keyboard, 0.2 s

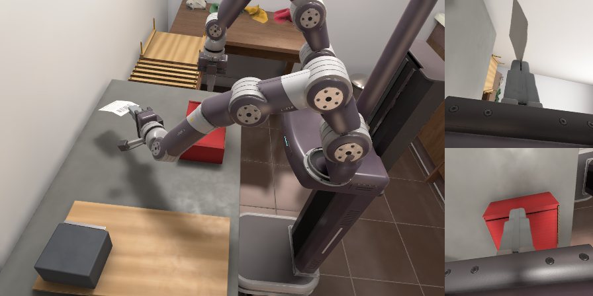R 28 620 920, 1 100 0, 100 -1 -6, 0. L -208 618 750, -56 10 82, -5 -99 9, 0. Base. Camera 1636, 8 71 70, 99 -11 0

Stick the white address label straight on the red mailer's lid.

L> d45 f1 w13 e11
